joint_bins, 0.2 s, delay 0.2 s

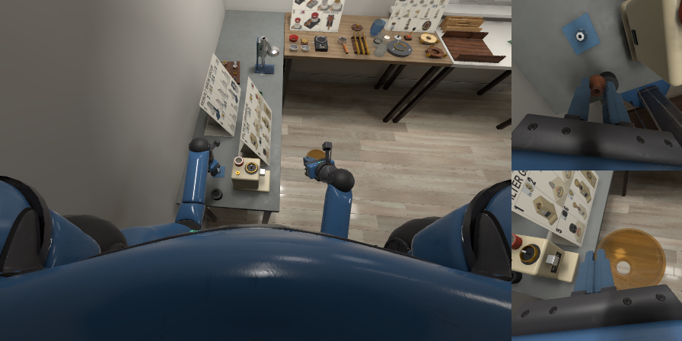R joints 9 -20 130 19 -69 155, 451 -209 310, 68 19 -71, 27 -96 0, 4. L joints 0 5 91 0 -96 143, 466 213 163, 0 0 -100, -61 -80 0, 23. Torso joints 845. Base. Camera 91 1 988, 42 0 -91, 1 -100 0

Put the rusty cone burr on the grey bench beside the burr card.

128 128 128 128 128 128 11 132 129 120 128 135 130 57 128 128 128 128
